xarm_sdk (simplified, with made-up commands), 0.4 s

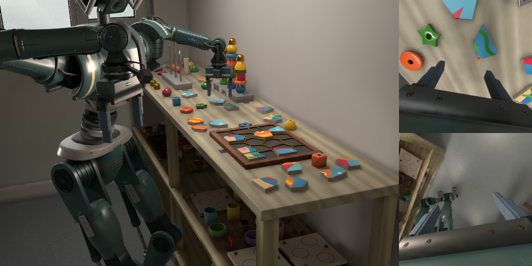R 357 -394 260, 0 0 -100, 0 -100 0, 110. L 159 592 82, 1 -1 -100, 98 18 1, 83. Base. Camera 962 -1209 597, -42 84 -33, 90 44 -3
right.set_servo_cartesian([357.2, -393.7, 260.1, -180.0, 0.0, -0.1])
right.set_gripper_position(850)
left.set_servo_cartesian([158.7, 591.6, 82.4, 179.7, 0.5, 100.5])
left.set_gripper_position(644)
base.move(0.0, 0.0, 0.0)

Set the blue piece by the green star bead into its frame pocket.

right.set_servo_cartesian([357.2, -393.7, 260.0, -180.0, 0.0, 0.0])
left.set_servo_cartesian([105.9, 681.4, 72.1, 179.9, -0.2, 100.9])
base.move(-0.1, 0.1, 0.0)
